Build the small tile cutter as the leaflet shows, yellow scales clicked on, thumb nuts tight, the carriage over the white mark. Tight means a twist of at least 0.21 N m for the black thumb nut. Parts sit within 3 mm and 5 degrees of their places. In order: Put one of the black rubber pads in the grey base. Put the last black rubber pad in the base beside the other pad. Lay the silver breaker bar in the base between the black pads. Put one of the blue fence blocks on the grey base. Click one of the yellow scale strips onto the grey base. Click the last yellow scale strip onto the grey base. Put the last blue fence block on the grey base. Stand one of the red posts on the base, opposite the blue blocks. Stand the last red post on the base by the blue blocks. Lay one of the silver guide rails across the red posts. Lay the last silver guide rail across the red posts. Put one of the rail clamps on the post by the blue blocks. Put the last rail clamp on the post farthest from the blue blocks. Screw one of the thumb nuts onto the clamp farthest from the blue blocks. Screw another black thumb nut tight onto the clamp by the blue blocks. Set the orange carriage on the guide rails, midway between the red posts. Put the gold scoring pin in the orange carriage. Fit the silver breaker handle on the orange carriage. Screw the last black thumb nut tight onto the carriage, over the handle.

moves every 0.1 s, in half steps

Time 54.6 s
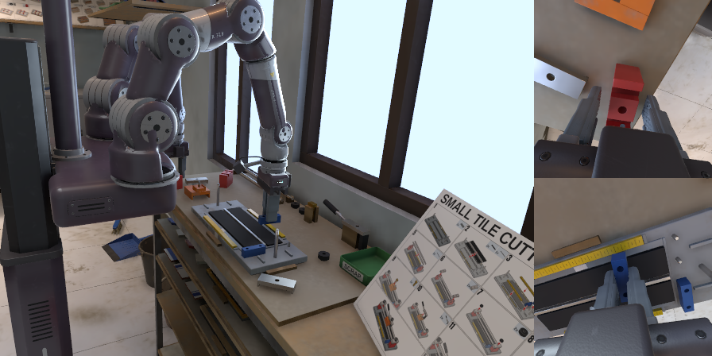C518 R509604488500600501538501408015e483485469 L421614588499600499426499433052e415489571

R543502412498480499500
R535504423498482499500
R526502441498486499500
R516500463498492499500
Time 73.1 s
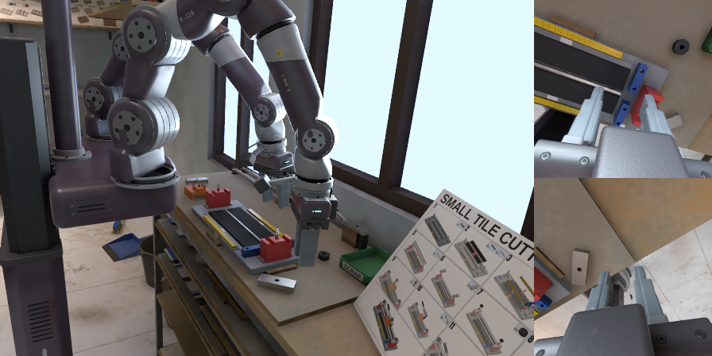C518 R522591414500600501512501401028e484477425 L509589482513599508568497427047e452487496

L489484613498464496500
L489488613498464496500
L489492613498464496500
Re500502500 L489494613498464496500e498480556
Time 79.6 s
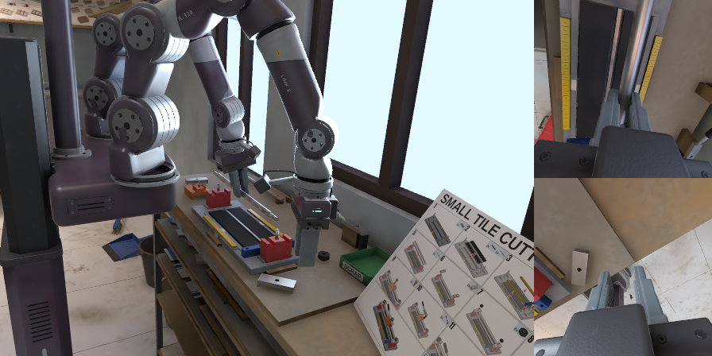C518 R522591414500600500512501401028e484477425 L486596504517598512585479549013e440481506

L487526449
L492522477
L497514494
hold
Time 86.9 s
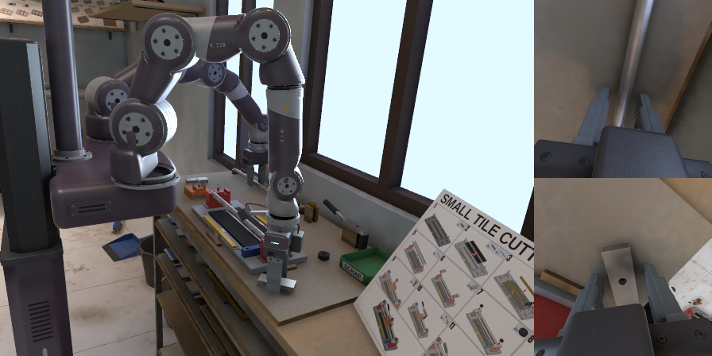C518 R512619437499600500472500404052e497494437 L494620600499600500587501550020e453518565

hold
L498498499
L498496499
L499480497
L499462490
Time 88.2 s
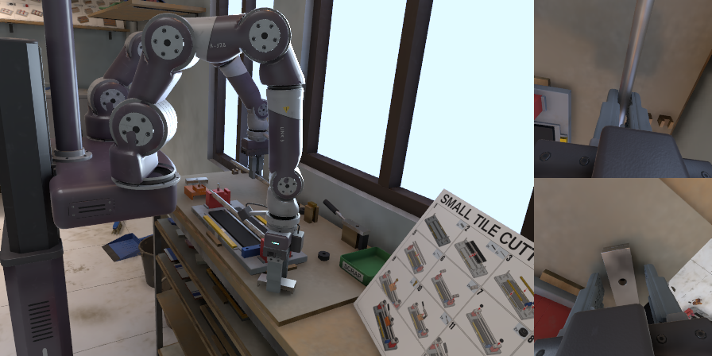C518 R512619437499600500472500404052e497494437 L494602568499600500586500550014e451494546

L496474394
L496476394
L496478394
L497478392
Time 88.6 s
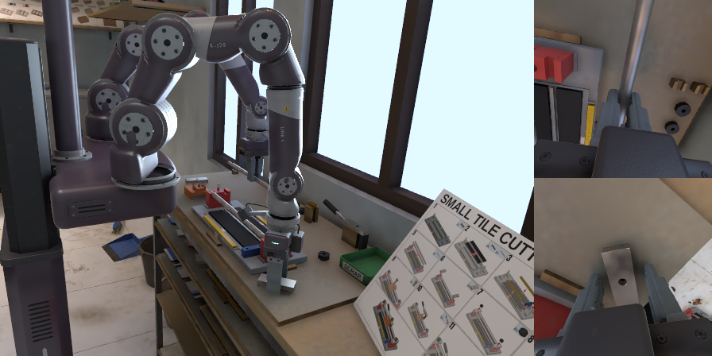C518 R512619437499600500472500404052e497494437 L494598547499600500586501550014e450488533

L497482392
L495484391
L495488391
L496490394
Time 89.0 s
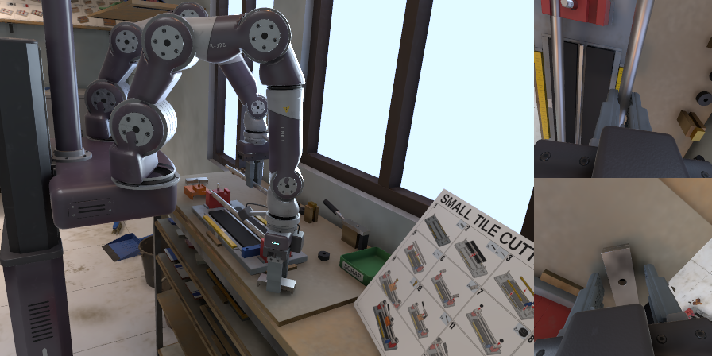C518 R512619437499600500472500404052e497494437 L494595524499600501586500550014e449485521

L496496399
L496502406
L496514426
L496522447
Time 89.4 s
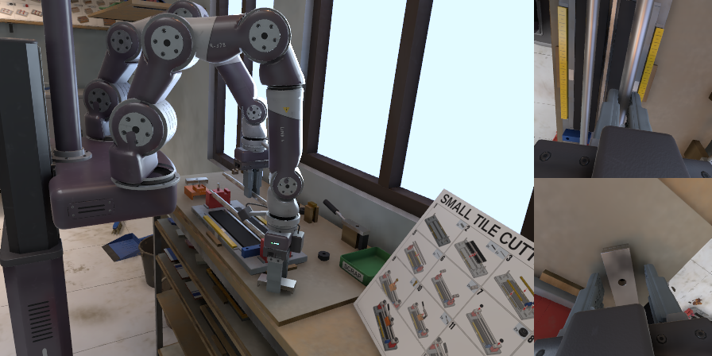C518 R512619437499600500472500404052e497494437 L494596505499600501586500550014e449486511

L497522473
L499516490
L498506499
hold
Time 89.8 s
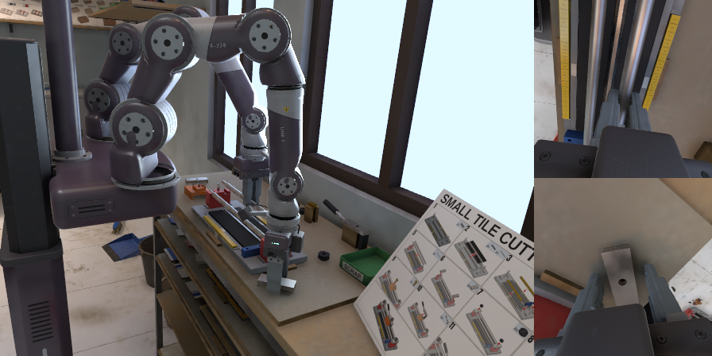C518 R512619437499600500472500404052e497494437 L494601502499600500587501550014e451489508

R497498501
L497496501
L497498501
L499502497495500497500
L500508496493500496500
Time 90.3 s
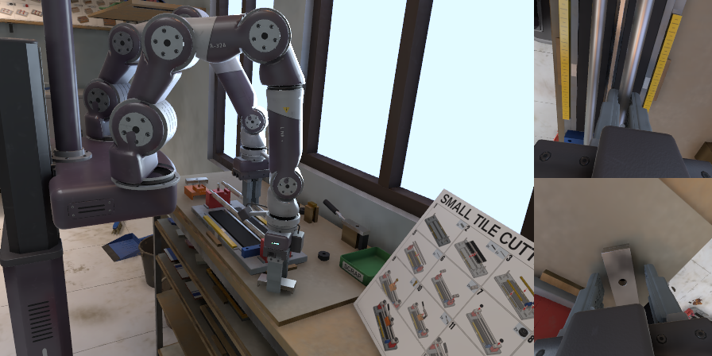C518 R512619437499600500472500404052e497494437 L494601501500600499587501550014e451489509

L498516499496500495500
L497520501
L495514504
L496504507500500500500
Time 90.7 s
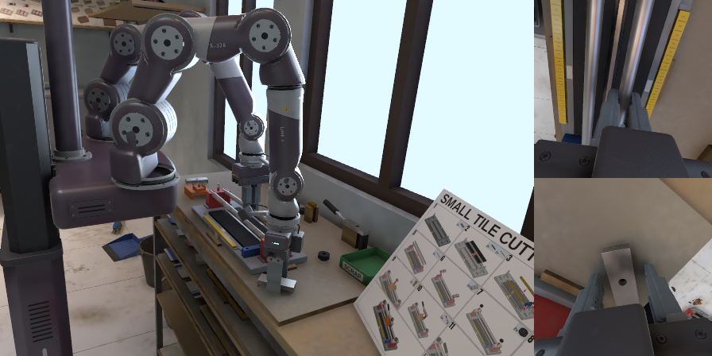C518 R512619437499600500472500404052e497494437 L494606501501600497587500550014e452491509

L495506504503500502500
L497510501505500503500
L498508499
hold
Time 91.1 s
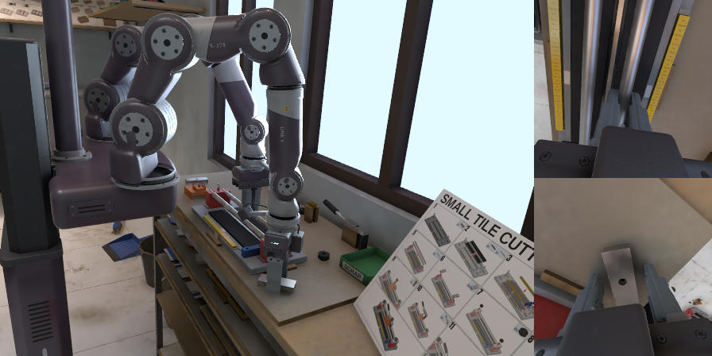C518 R512619437499600500472500404052e497494437 L494607502499600500587501550014e454493508

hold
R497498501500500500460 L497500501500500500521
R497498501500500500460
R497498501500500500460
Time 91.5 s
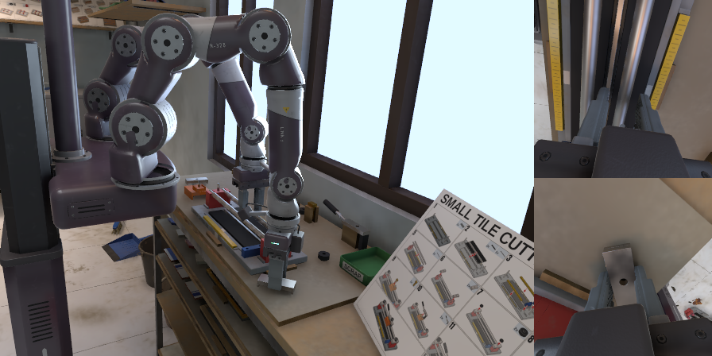C518 R512619437499600500472500404029e497494437 L494608502499600500587501550035e454493508

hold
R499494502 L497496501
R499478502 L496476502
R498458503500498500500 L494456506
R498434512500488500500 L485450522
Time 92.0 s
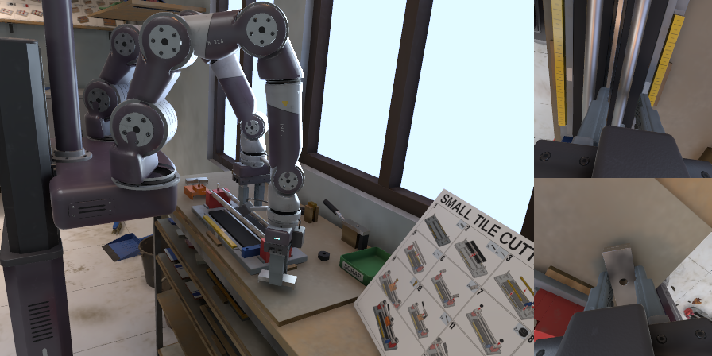C518 R512615437499600500472500404030e495490438 L494603502499600500587500550035e452490509

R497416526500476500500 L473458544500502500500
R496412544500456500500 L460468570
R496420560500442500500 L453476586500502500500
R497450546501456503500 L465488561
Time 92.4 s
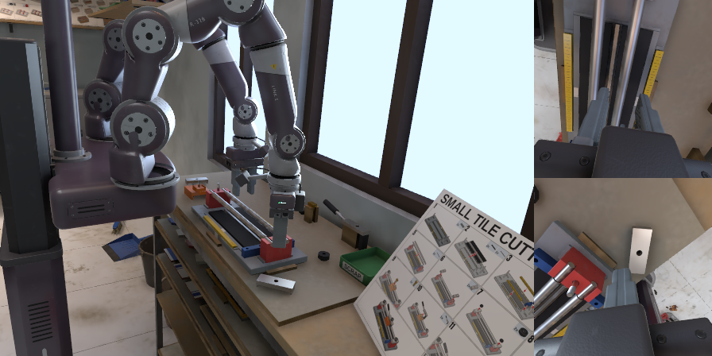C518 R512598446500600499500499400000e483477442 L486596515500600499587500549035e445482516

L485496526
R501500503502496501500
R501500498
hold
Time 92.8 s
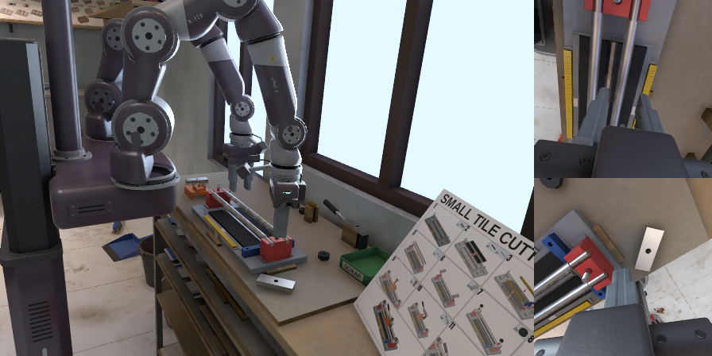C518 R512596448500600500509500400000e482476443 L485596518500600500587500549035e444482518

hold
R497498501500502500540 L495498504500500500540
R497502494500508500540 L487500523500500500540
R497508485500516500540 L475504543500502500540
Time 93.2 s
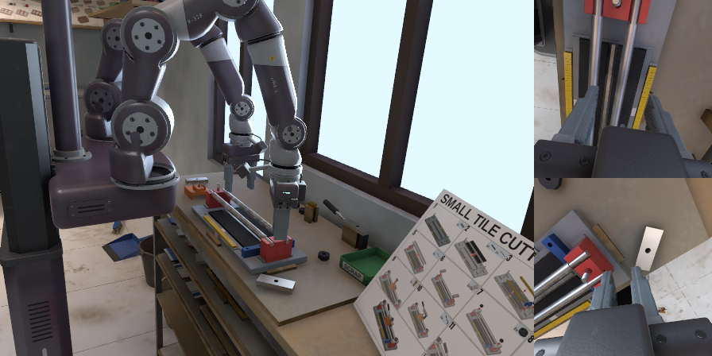C518 R512596448499600500507500400037e482476443 L484596520500600500587501549073e444482519

R495516476500524500515 L462506566500502500521
R496522470498530499500 L455506583500502500500
R496534466498534499500 L449508593500504500500
R496546466498536499500 L446508598
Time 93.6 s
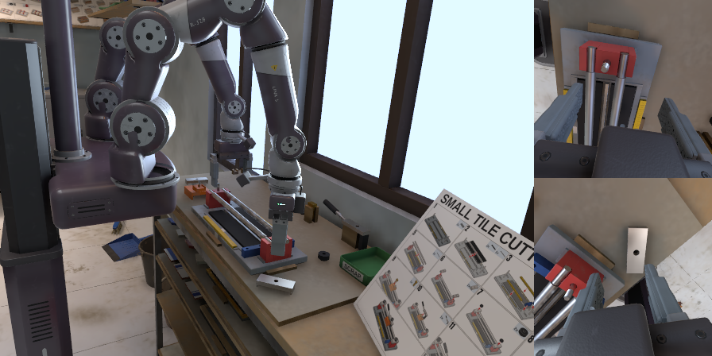C518 R512601442499600500486500401052e486480440 L475598535500600499588501547094e440480528

R495560472498530499500 L446508598503504499500
R494566478499522497500 L446508598
R495560488499512497500 L446510598503502502500
R498548495 L444510599503504502500
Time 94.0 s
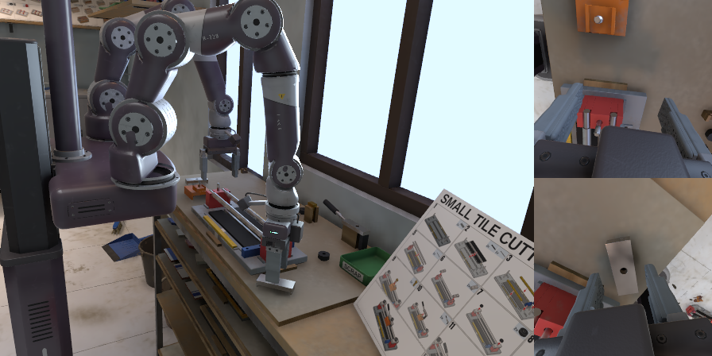C518 R511614437500600500469500405052e495490437 L465600555500600499589500545094e435481540

R498530499 L444508599502504501500
R497514501500500500500 L445508600502504501500
L445508600
L446508598503502502500
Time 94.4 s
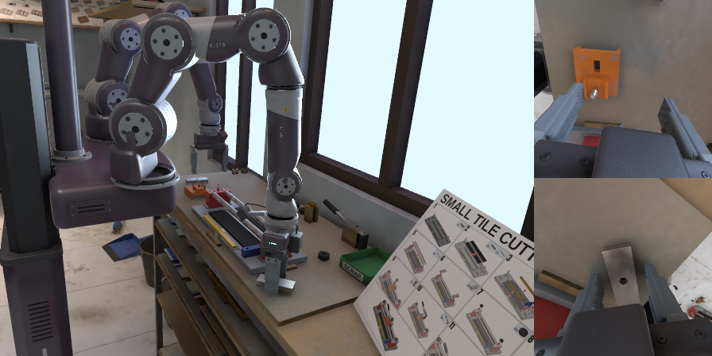C518 R511619437499600500469499405052e497494437 L453602576500600498591501542094e429483552

L447508597503504502500
L448508595
R498500499 L454506584502502501500
L461506572502502501500
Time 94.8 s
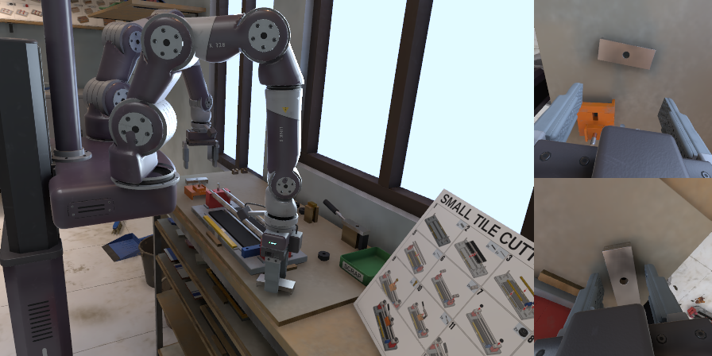C518 R511619437500600500469499405052e497494437 L443604594500600498591501540094e424487564

L472504549
L483500530
L493498512
hold
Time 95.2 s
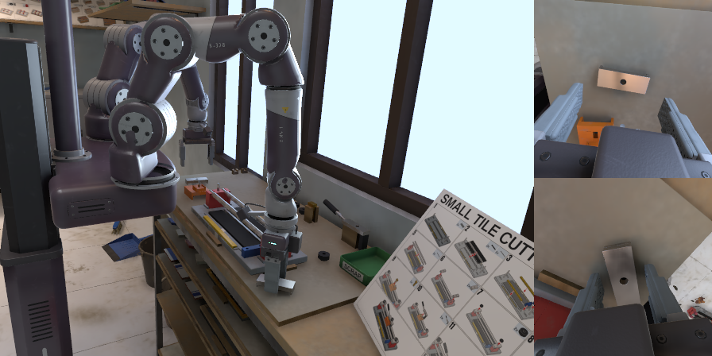C518 R511619437500600499469499405052e497494437 L439605602500600498592501540094e421489568

hold
hold
hold
R498498499500500500460
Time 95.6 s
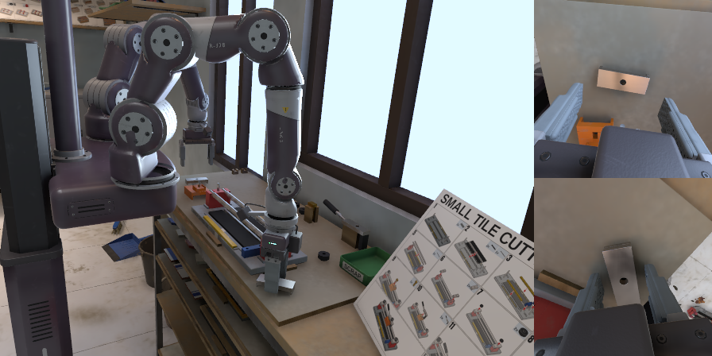C518 R511619437500600499469499405052e497494437 L439604602500600499592501540094e421489567

R498498499500500500460
R498498499500500500460
hold
R498488499 L498510499
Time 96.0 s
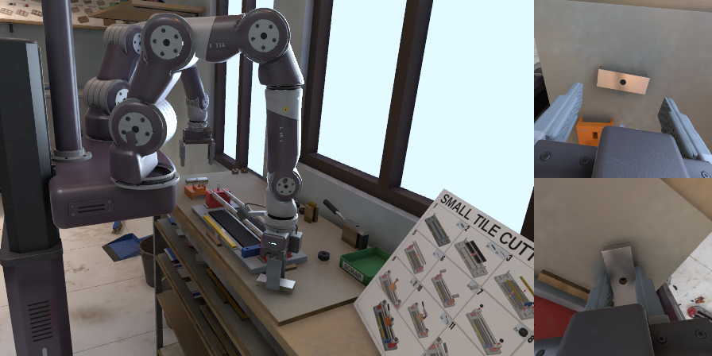C518 R511619437499600499469499405029e497494437 L439605602500600499592501540094e421489567

R498468499 L498530499
R500442504501494498500 L498548499
R498420515500484500500 L498556499
R498410531500468500500 L498552499503502499500
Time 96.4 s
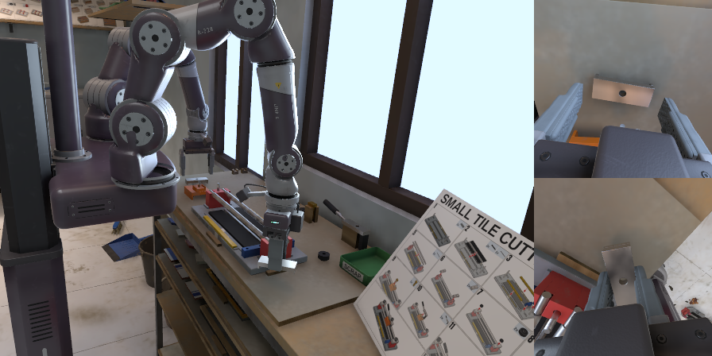C518 R511606439501600499477499403029e490485438 L439615602499600499592501540094e423496571

R498414552499448502500 L498544499
R497432565501434503500 L498530499
R499454571502428501500 L498516499
R499474566502432501500 L498506499
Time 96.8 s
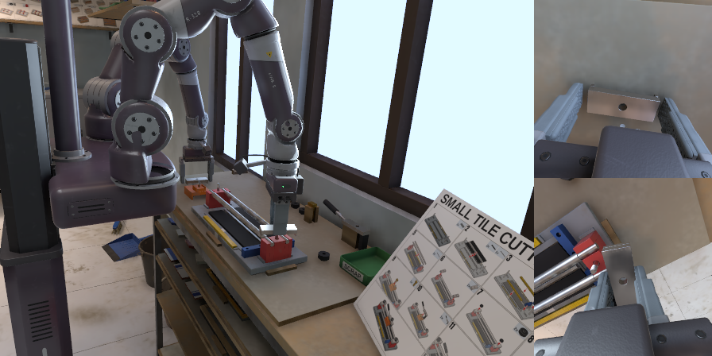C518 R511593453501600499523499403029e480475445 L439621602499600500592501539094e425501574

R498490556502442501500
R497498542502458501500 L499498497
R497502526502474501500
R498502512502486501500
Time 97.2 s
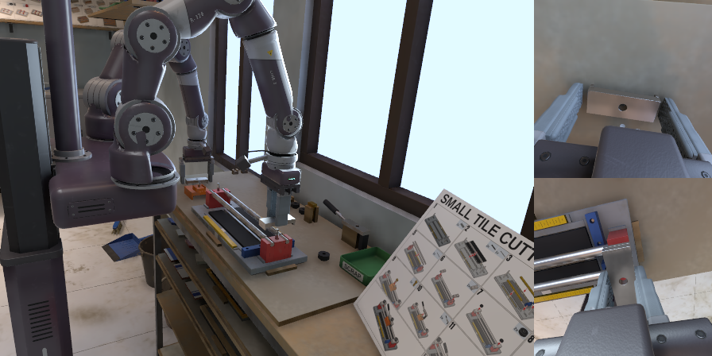C518 R511593460500600499548499412029e479475449 L439621602500600500592500539094e425501574

hold
R501500498
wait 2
R498498499
L500498500500500500460
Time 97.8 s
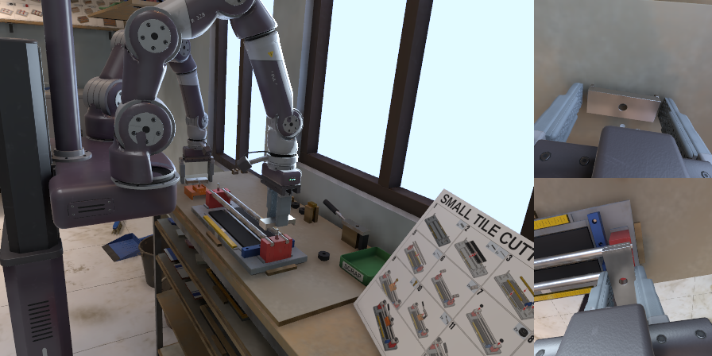C518 R511593461500600500549500413029e480475450 L439621602500600500592500539094e425501574

L500498500500500500460
L498498499500500500460
hold
hold
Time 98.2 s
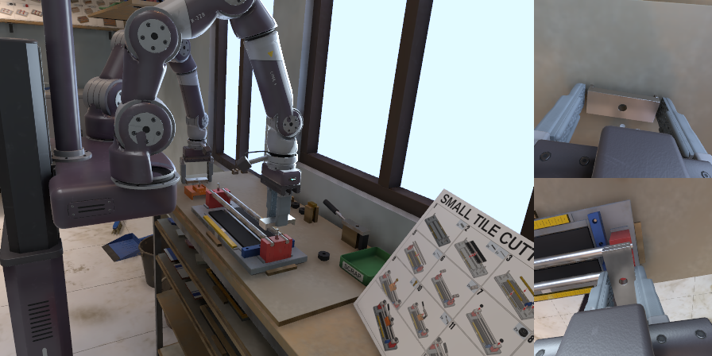C518 R511593461500600500549500413029e480475450 L439621602499600500592501539080e425501574

L499498497500500500460
R498500499 L499496497500500500490
R499508497 L500480496500500500490
R500518496501500498500 L503460490500498500490
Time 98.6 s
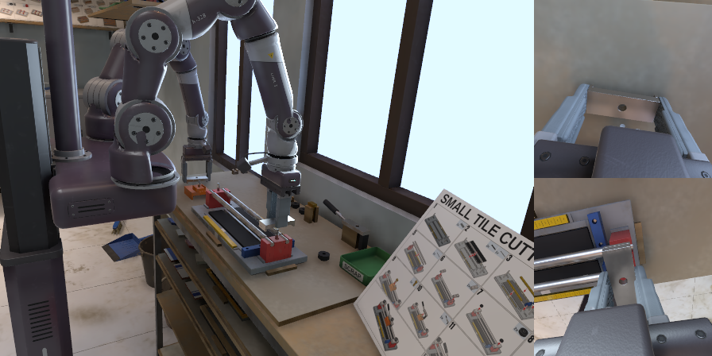C518 R511595461500600500549500413029e480476450 L439619601499600500592501539080e425500573

R500520496 L512446467
R499518497 L522442441500498500500
R499524497 L531446421500496500500
R499530497 L535452410498496499500
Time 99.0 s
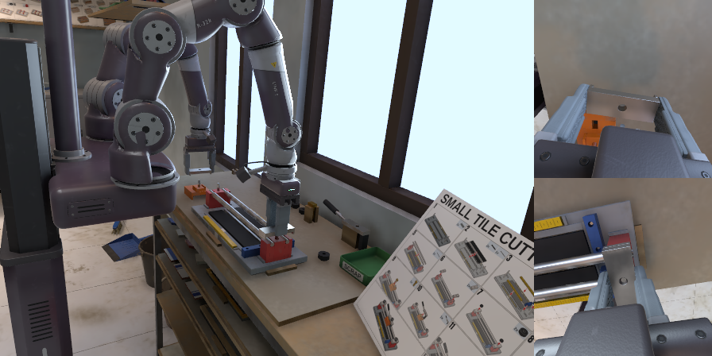C518 R511600460500600500549500413029e483479451 L444607589499600501591500541080e426489563

R499526497 L538460404498496499500
R499516497 L537466402497494501500
R498506499 L537470402496494500500
L538472400497496498500
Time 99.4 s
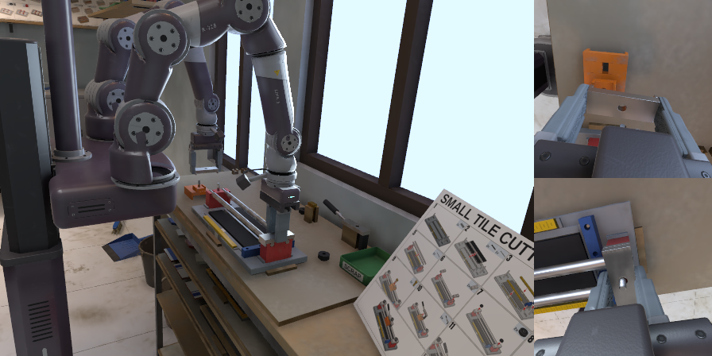C518 R511603460501600500549500413029e486481452 L453600569499600501589501545080e429481549

L539474398498496499500
R498500499 L539476398498494499500
L537480402
L536484408497496498500
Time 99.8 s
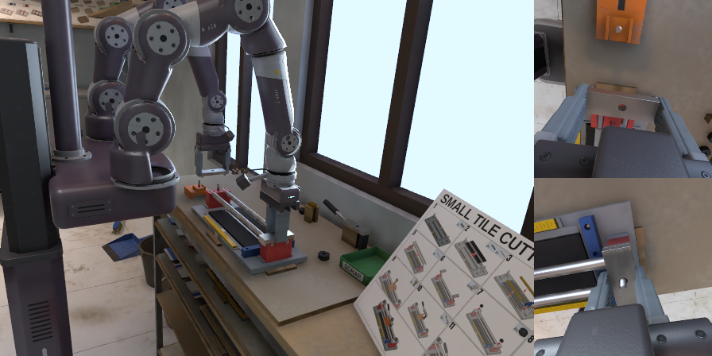C518 R511603460500600500549500413029e486481452 L461596550499600501588500547080e432477536

L531488421496496500500
L526494434497496501500
L516498456
L508502474
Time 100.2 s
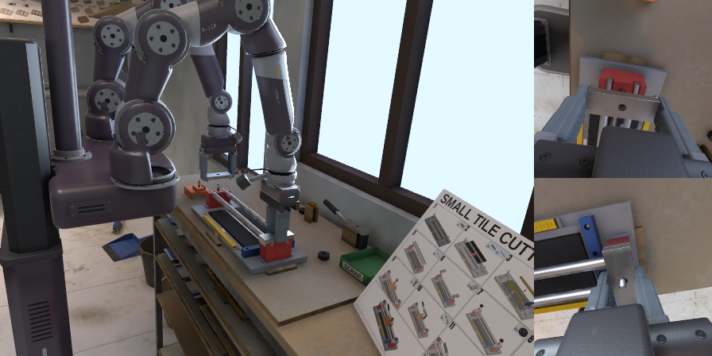C518 R511603460500600500549500413029e486481452 L466595538499600501587501549080e434477529

L502502488
hold
L498498499
hold
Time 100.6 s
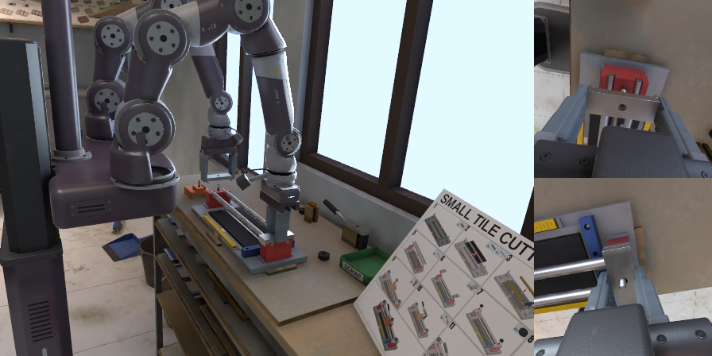C518 R511603460500600500549500413029e486482452 L467595537499600500587501549080e435477528

R498500499500498500517
hold
hold
hold
R497494501 L498500499
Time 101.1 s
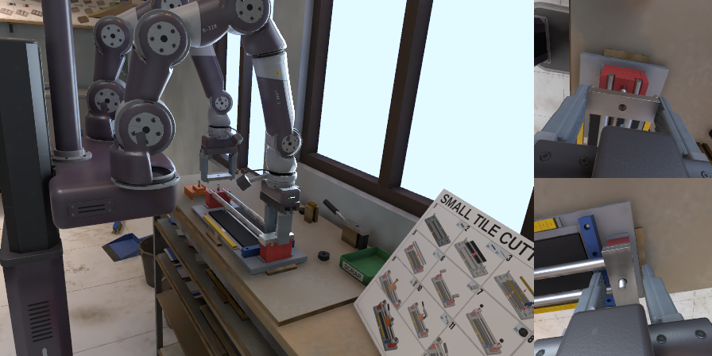C518 R511603460500600500550500413046e486482452 L467595537499600500587501549080e435477528

R498476503 L497508501498500499500
R501456510500498500500 L497518501
R507452532502488501500 L497520501
R516462557503478499500 L500518500
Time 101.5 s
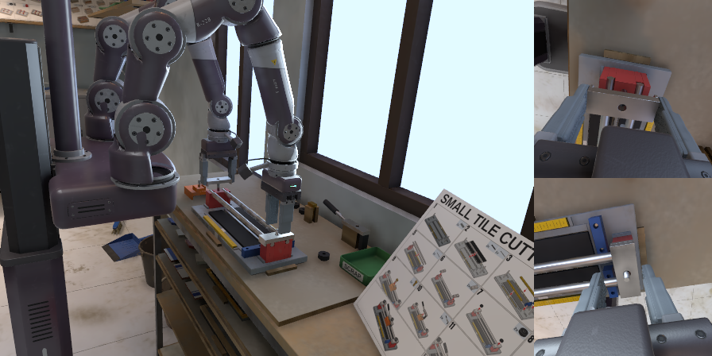C518 R512596463500600500553500415046e482477452 L466599537499600499587501549080e437479529

R524476580504470500500 L500524500
R527488594504464500500 L497530501
R531498600505460498500 L497526501
R530504602505460498500 L497516501
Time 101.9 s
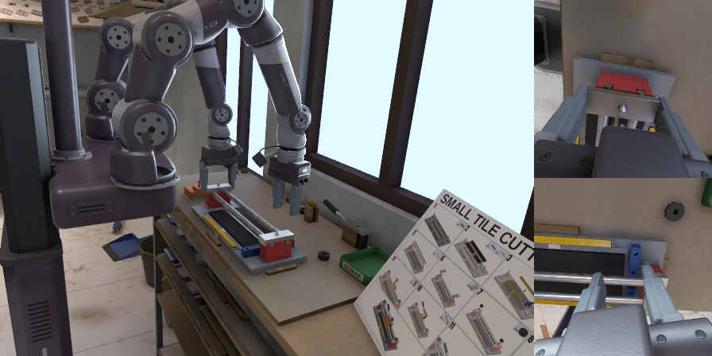C518 R518593481500600503572502430046e483479460 L467604537499600499587501549080e440483530

R530506602507462499500 L497506501
R530510602508462498500
R530514602508460498500
R530514602506460497500
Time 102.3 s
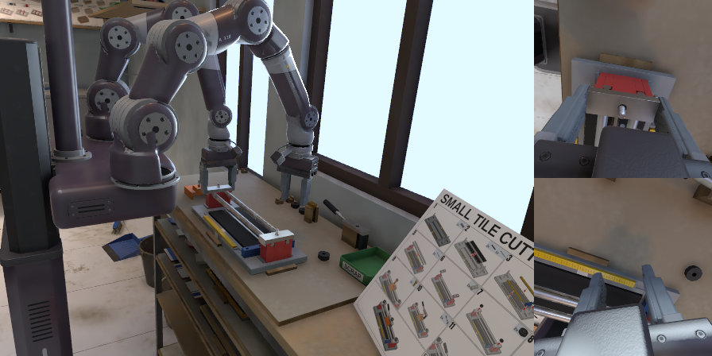C518 R524595502500600507588503453046e487487471 L467605537499600500587501549080e441483530

R530516602507462495500
R530518602507462495500
R528518601507462495500
R528520596507464495500
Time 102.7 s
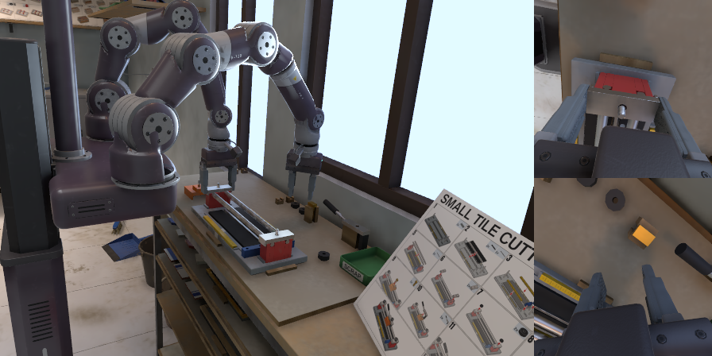C518 R530599524499599510598503479046e491498482 L467605537499600499587501549080e441483530

R526518588507468495500
R520516574506472494500
R513510551505480496500
R508506530504488498500
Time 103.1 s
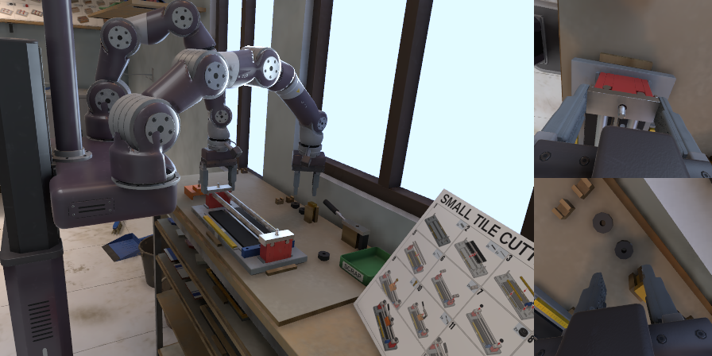C518 R535602539500599513600501499046e494510489 L467605537499600499587501549080e441483530

R504502514
hold
hold
R498500499500500500505 L496502500500500500514
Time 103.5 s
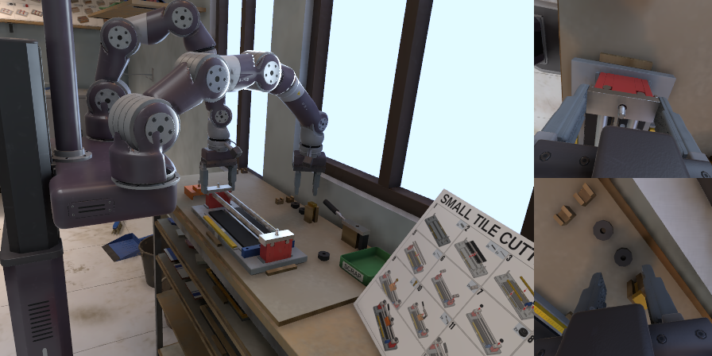C518 R535602541500599514600500501046e494511490 L467605537499600499587501549080e441483530

hold
L498500499
hold
R498500499 L498494499
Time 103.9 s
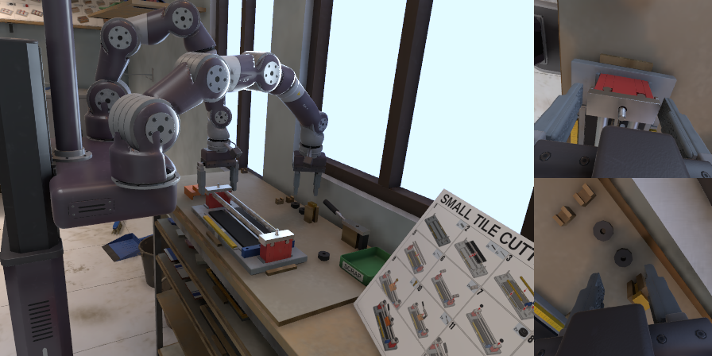C518 R535603541500599514600500501051e494511490 L467605538499600499587501549094e441483530

R498518503 L497474501
R500538509 L495454504500496500500
R500552509 L486448524500484500500
R499554506503500499500 L473456551500470500500
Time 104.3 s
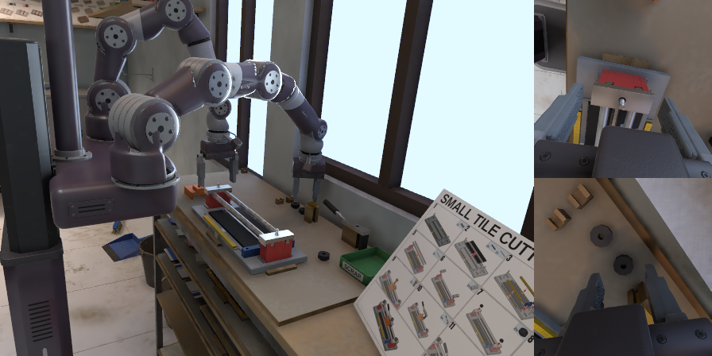C518 R536610542499599513600501502051e495518492 L465598540500600499584501554094e435478530

R498548503 L461468577500458500500
R499536502 L454478593502448501500
R500522500 L447488601501442503500
R498512499 L446492603501442503500
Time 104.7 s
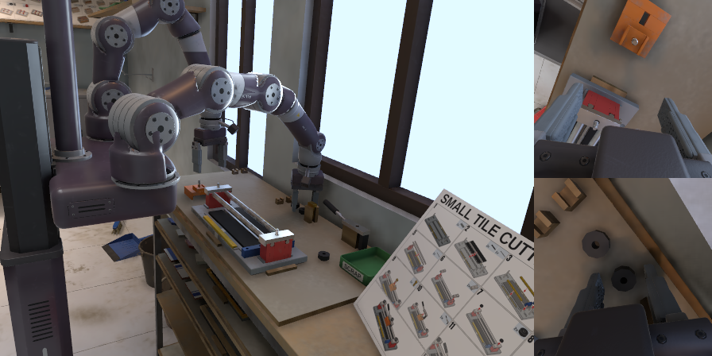C518 R536618543499599514600500501051e496524493 L457593558500600499561501579094e427475539

L447496601502442501500
L449498598503444502500
L454498589503450502500
L462496575503458502500
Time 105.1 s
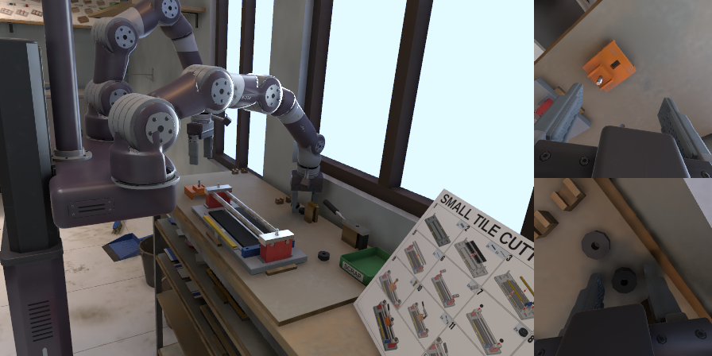C518 R535619543500599514600500501051e496524493 L446593578500600498526502597094e422476549

L473494551502470501500
L484492528502482501500
L492494509
hold
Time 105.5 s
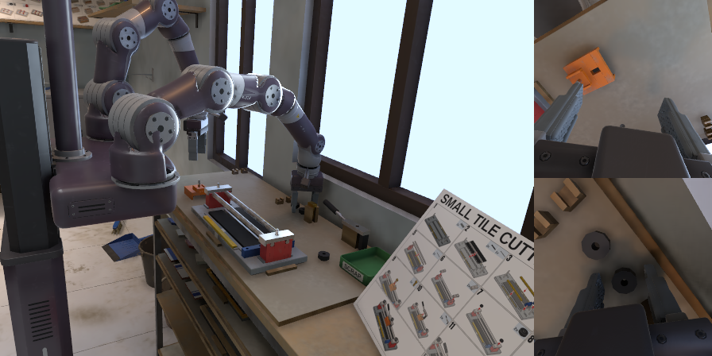C518 R535619543500599514600500501051e496524493 L442592585500600499511501599094e420477553

L498498499
hold
hold
hold
R500498496
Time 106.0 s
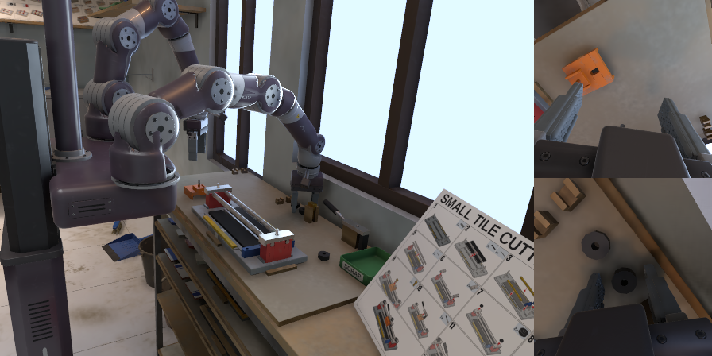C518 R535619543500599514600500502051e496524493 L442592585500600499511501599094e420477553

L500498496
hold
hold
hold
R499498497500500500460
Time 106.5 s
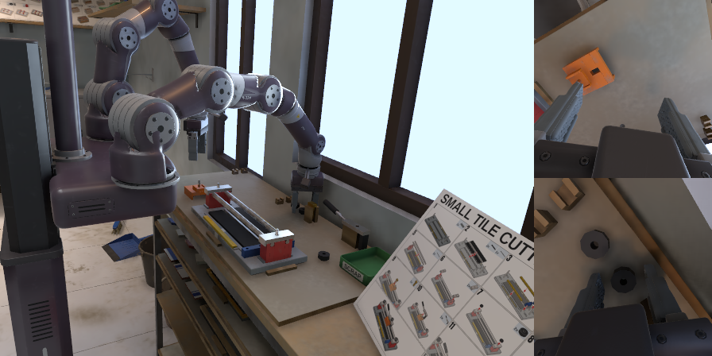C518 R536619543500599514600500501051e496524493 L443592585500600499511501599094e420477552

R499498497500500500460
R499498497500500500460
R499498497500500500473
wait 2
R497488498
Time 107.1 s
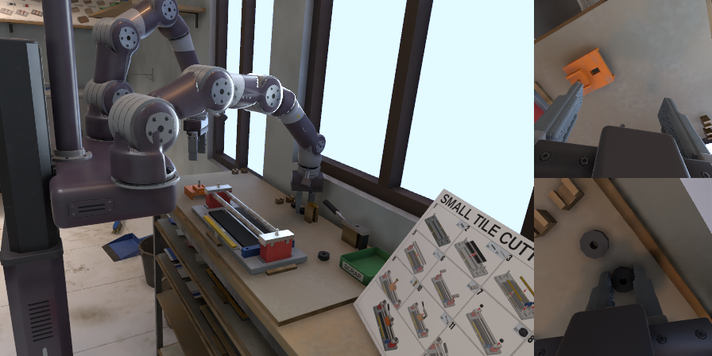C518 R536619543500599514600500501027e496524493 L443592585500600499511501599094e420477552

R494470499500498500500
R479454497498488499500
R456444493498472499500
R432444491497458498500
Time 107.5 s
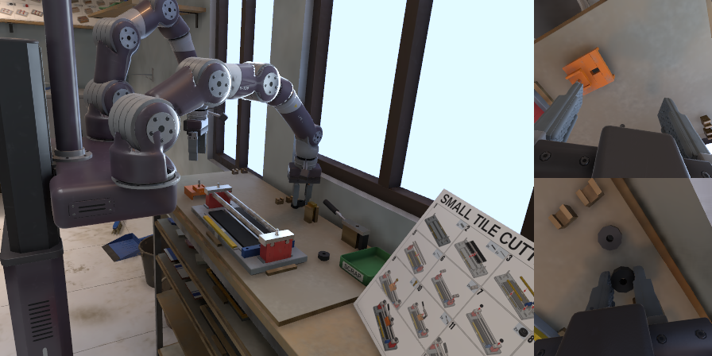C518 R531611542499599514599499511027e493515492 L443592585500600499511501599094e420477553

R414448490496448500500
R403454489496442500500
R400460489497440501500
R396464489496438502500
